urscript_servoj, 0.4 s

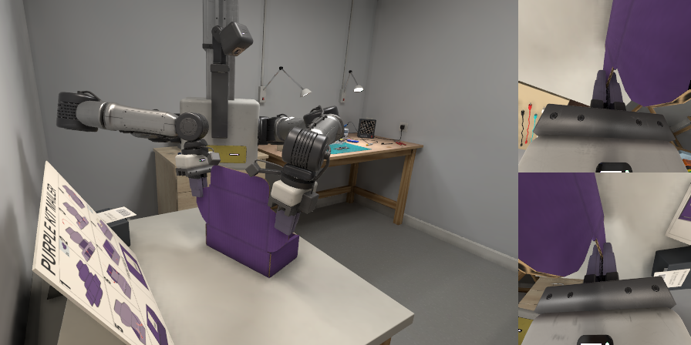R joints 105 27 -97 108 -84 79 -141, 487 -43 147, 14 10 -99, 67 -74 2, 2. L joints 104 16 -110 46 121 -89 -106, 684 156 147, -11 -14 -98, -73 69 -2, 3. Torso joints 398. Base. Camera 1260 33 437, -95 10 -29, 9 99 4
servoj([1.8367, 0.4656, -1.6898, 1.8883, -1.4705, 1.3803, -2.4678]) # right
rq_move(249) # right
servoj([1.8068, 0.2736, -1.9276, 0.8114, 2.1113, -1.5516, -1.8491]) # left
rq_move(248) # left
set_torso([0.398])
set_base([0.000, 0.000, 0.0000])

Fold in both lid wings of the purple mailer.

servoj([1.8461, 0.4522, -1.6984, 1.9018, -1.4913, 1.3822, -2.3715]) # right
rq_move(255) # right
servoj([1.8140, 0.3048, -1.9250, 0.8638, 2.1123, -1.5207, -1.7734]) # left
rq_move(254) # left
set_base([0.000, 0.000, -0.0004])
